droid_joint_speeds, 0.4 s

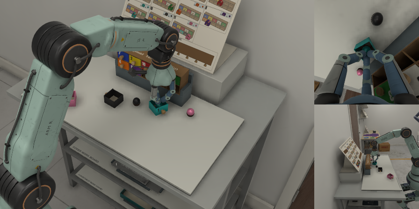R joints 5 9 93 1 64 -16, 487 -38 862, 1 0 -100, 98 18 1, 4, tips 0 -10 147, 9 5 147, -9 5 147. Torso joints 60. Base. Camera -250 -589 1732, 57 43 -70, 63 -78 3

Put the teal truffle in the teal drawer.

[0.00, 0.02, 0.06, 0.00, -0.08, 0.00, 0.97, 0.000, 0.000, 0.000, 0.000, 0.000, 0.000, 0.000, 0.000, 0.000, 0.000, 0.000, 0.000, 0.000]
